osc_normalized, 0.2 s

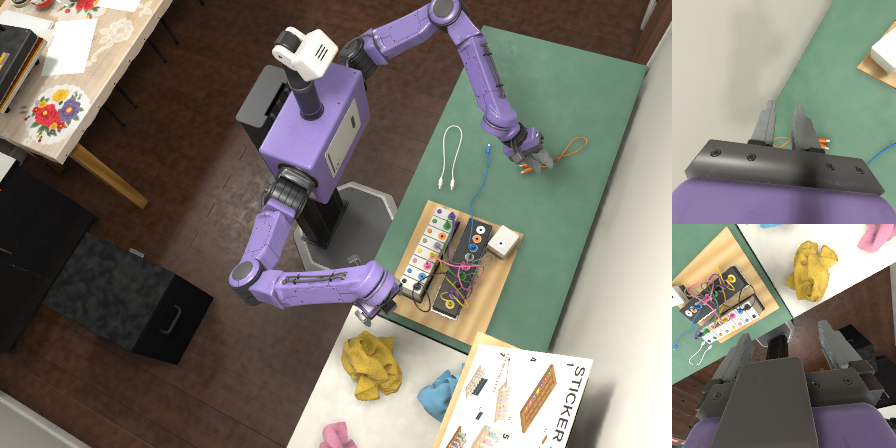R 441 -419 1208, 0 0 -100, -36 -93 0, 94. L 672 151 1066, 70 -3 -71, -68 -32 -66, 25. Base. Camera 660 -636 2490, -30 26 -92, 89 42 -17

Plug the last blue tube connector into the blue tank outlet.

[0.000, 0.000, 0.000, 0.000, 0.000, 0.000, -1.00, -0.188, 0.201, -0.124, 0.240, 0.265, 0.074, 0.46, 0.000, 0.000, 0.000]
